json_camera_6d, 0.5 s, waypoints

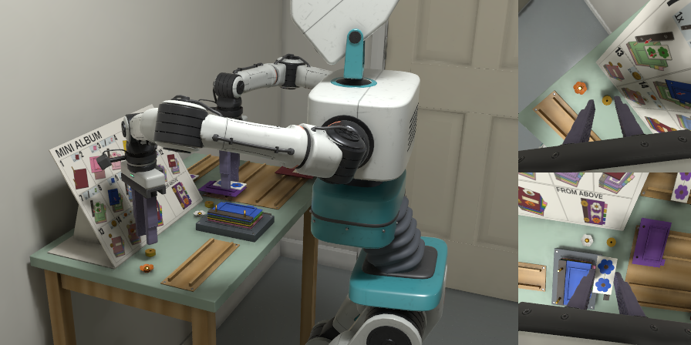R -77 22 1737, -1 93 37, 40 -34 85, 39. L -259 143 1510, 0 93 36, -59 -29 75, 41. Base. Camera 728, 0 -93 -36
{"right": {"position": [-0.077, 0.022, 1.737], "rotation": [-0.917, -0.154, 0.367, 0.398, -0.336, 0.854], "gripper": 0.039}, "left": {"position": [-0.259, 0.143, 1.510], "rotation": [-0.808, 0.216, -0.548, -0.589, -0.293, 0.753], "gripper": 0.041}, "base": [0.000, 0.000, 0.000]}

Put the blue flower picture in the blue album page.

{"right": {"position": [-0.057, 0.067, 1.673], "rotation": [-0.918, -0.151, 0.367, 0.397, -0.331, 0.856], "gripper": 0.036}, "left": {"position": [-0.259, 0.146, 1.512], "rotation": [-0.811, 0.212, -0.546, -0.585, -0.296, 0.755], "gripper": 0.041}, "base": [0.000, 0.000, 0.000]}
